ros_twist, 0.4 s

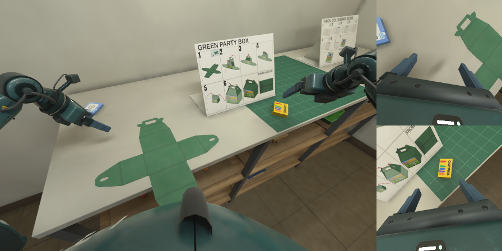R 552 -380 1016, 63 -4 -78, -12 -99 -5, 96. L 476 340 945, 40 -27 -88, -58 -81 -1, 104. Base. Head 2 45. Camera 110 3 1301, 71 2 -71, 3 -100 0

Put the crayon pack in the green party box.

right_twist: {linear: {x: 0.172, y: -0.045, z: -0.095}, angular: {x: -0.05, y: 0.13, z: -0.58}}
right_gripper: {position: 0.092}
left_twist: {linear: {x: 0.168, y: 0.169, z: 0.027}, angular: {x: -0.02, y: -0.04, z: 0.60}}
left_gripper: {position: 0.104}
cmd_vel: {linear: {x: 0.000, y: 0.000}, angular: {z: 0.000}}
head: {pan: 0.00, tilt: 0.00}
